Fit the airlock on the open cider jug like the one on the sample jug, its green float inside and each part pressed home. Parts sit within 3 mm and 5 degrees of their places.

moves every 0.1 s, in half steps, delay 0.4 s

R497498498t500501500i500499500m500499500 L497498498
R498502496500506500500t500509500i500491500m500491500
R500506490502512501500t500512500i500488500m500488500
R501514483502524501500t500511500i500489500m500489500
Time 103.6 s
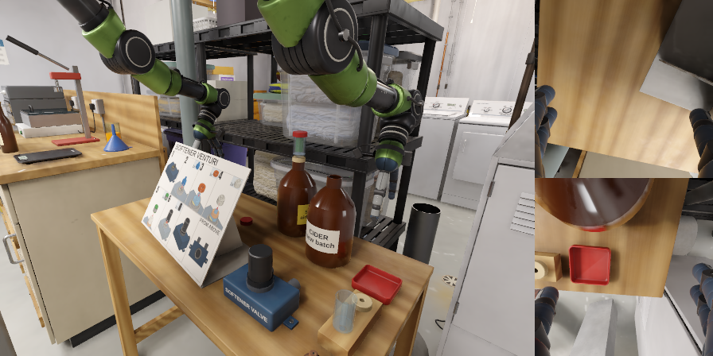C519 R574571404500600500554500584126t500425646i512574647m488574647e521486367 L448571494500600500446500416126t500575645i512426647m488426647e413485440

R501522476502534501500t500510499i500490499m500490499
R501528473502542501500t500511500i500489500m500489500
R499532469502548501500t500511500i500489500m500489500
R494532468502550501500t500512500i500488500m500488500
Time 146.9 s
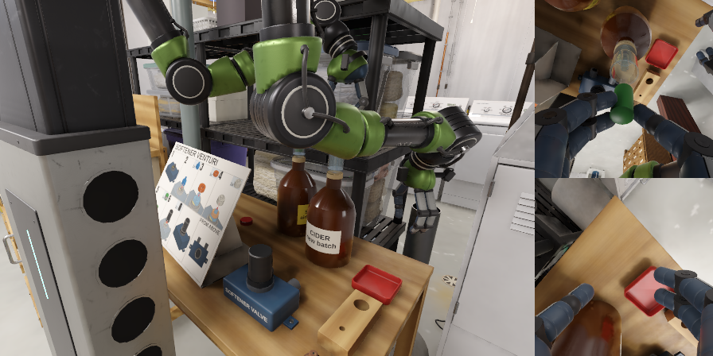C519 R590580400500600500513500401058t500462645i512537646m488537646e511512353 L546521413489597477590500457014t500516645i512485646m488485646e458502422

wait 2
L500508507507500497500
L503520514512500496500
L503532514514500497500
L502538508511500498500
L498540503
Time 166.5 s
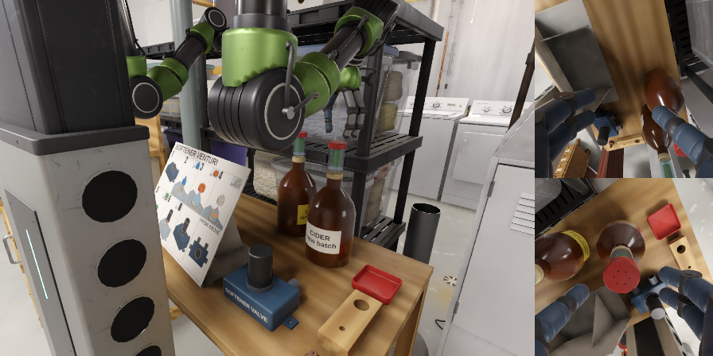C519 R548523412499600498531499405069t500456645i512542647m488543647e500511345 L480516479505598482594502534055t500537645i512464647m488465647e422511424

R510530396492538509500
R500520411491530506500
R493508428492522504500
R492500451494514501500
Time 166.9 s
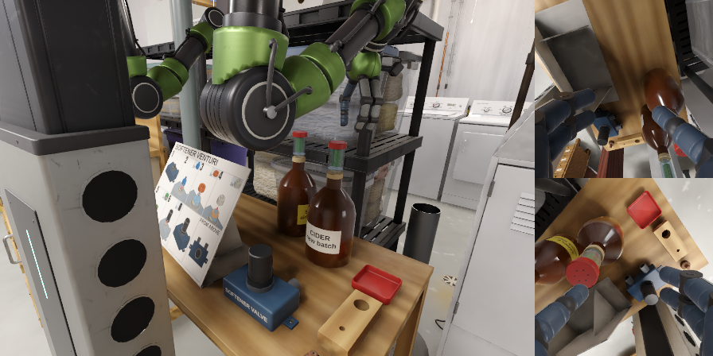C519 R552523397492600496513497401069t500456645i512543647m488543647e493510344 L480516478505598482594502534055t500537645i512464647m488465647e422511424

hold
R496498488
hold
hold
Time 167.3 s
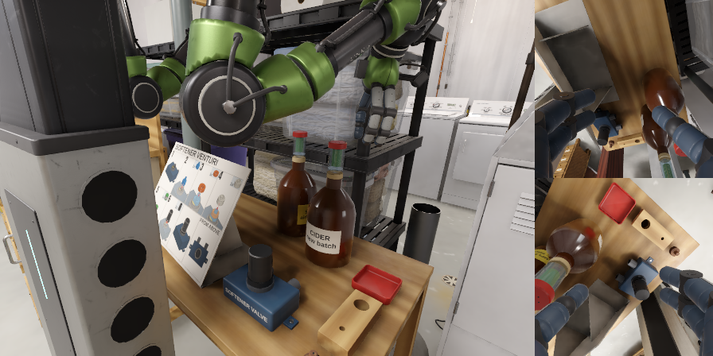C519 R552526384487599494497494400069t500456645i512543647m488543647e486509345 L480516479505598482594502534055t500537645i512464647m488465647e422511424

hold
hold
hold
hold
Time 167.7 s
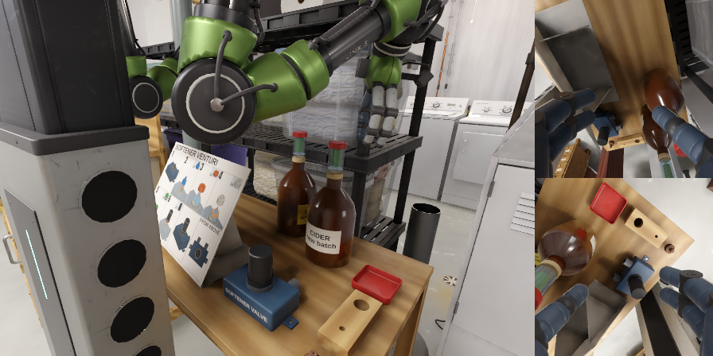C519 R552526381487599494495493400069t500456645i512543647m488543647e485509345 L480516479505598482594502534055t500537645i512464647m488465647e422511424

hold
hold
hold
hold
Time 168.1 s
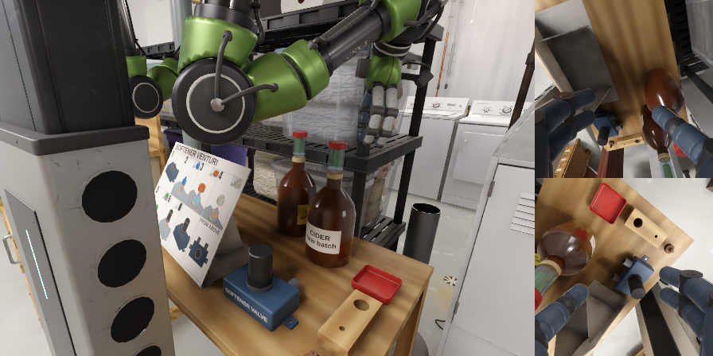C519 R552526381487599494495493400069t500456645i512543647m488543647e485509345 L480516479505598482594502534055t500537645i512464647m488465647e422511424

hold
hold
hold
hold
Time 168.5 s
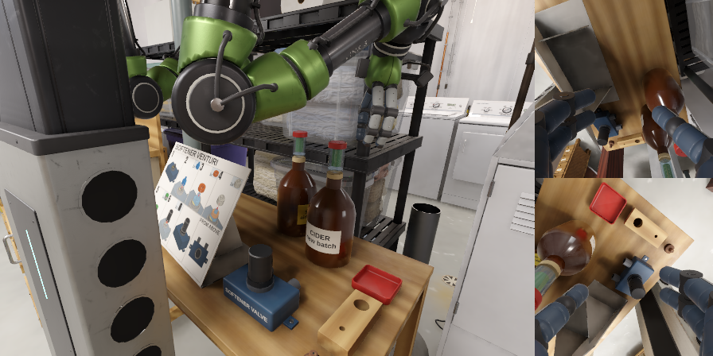C519 R552526381487599494495493400069t500456645i512543647m488543647e485509345 L480516479505598482594502534055t500537645i512464647m488465647e422511424

done
